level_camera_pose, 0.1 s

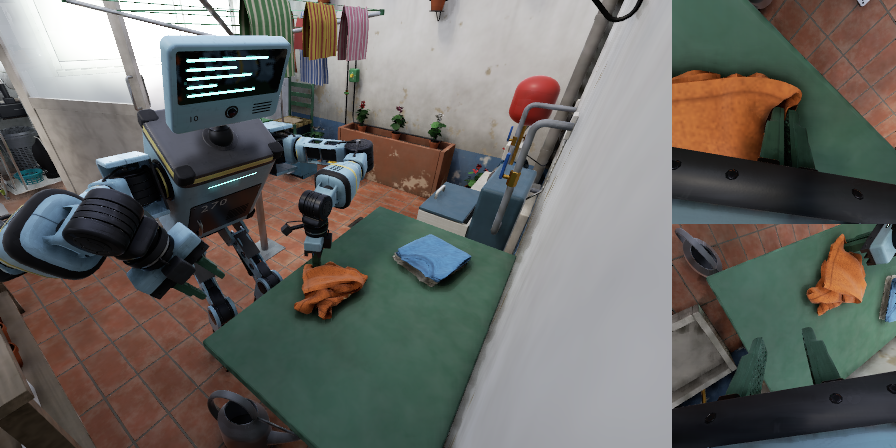R -228 406 410, 34 87 36, 60 -50 63, 38. L -42 608 698, 1 100 -2, 14 2 99, 3. Base. Camera 1409, 2 55 84, 100 -3 0
R443602352534587536560450563038 L490652425501600498514502599003 B500500500

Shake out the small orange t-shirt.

R443602353 L490648425502600496509504599006
